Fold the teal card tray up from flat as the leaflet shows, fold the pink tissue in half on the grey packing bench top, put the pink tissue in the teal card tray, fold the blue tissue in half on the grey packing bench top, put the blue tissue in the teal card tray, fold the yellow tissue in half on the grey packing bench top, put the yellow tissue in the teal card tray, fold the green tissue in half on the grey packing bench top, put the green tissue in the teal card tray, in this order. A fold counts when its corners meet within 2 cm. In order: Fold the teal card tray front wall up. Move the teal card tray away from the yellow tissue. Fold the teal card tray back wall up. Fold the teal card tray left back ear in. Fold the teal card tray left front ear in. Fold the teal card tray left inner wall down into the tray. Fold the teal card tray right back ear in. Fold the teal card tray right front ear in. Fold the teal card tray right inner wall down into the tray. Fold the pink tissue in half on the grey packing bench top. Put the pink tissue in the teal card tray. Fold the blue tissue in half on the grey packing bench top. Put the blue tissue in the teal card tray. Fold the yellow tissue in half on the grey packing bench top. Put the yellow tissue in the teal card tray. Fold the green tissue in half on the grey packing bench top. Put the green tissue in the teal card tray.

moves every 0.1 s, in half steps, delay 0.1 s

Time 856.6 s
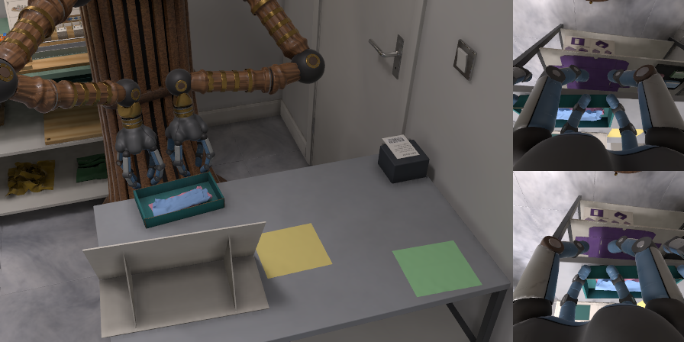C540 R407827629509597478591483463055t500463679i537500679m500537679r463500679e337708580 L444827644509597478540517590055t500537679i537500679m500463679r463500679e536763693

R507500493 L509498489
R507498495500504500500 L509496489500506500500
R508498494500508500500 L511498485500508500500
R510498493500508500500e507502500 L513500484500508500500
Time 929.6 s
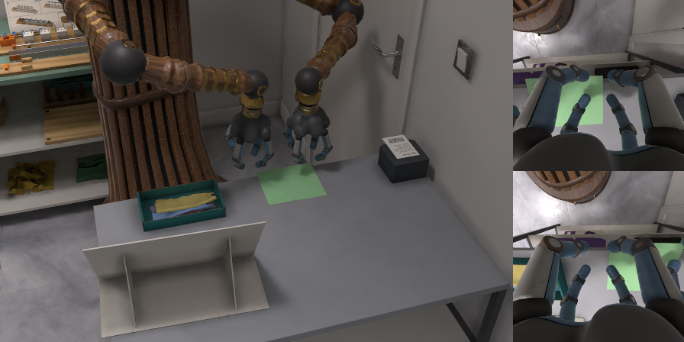C540 R489816642493599507585510449055t500463679i537500679m500537679r463500679e417702589 L536821656503599510553490584055t500537679i537500679m500463679r463500679e570741746

R516508506501500497500
R496500498
hold
hold
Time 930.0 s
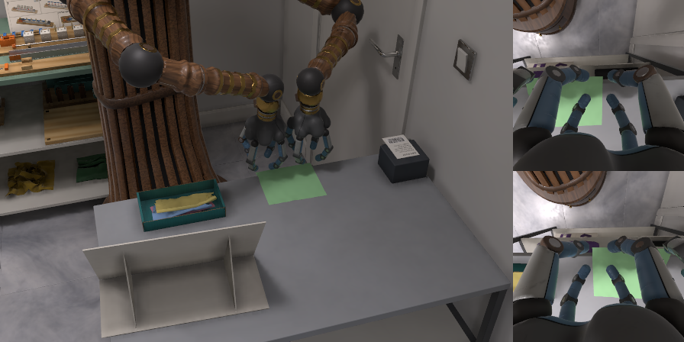C540 R499821647492599509585512449055t500463679i537500679m500537679r463500679e423706594 L536821656502599511551489585055t500537679i537500679m500463679r463500679e570741746

hold
L500498500
R494498499 L502498499
hold
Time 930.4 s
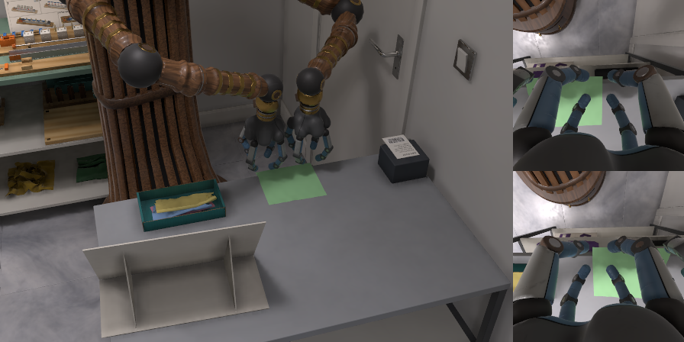C540 R499821647492599509585511449055t500463679i537500679m500537679r463500679e423706593 L536822656502599511551489585055t500537679i537500679m500463679r463500679e570741746

R497500499
hold
hold
R495524506475496488500e529484517 L496526508473496496500e508482550
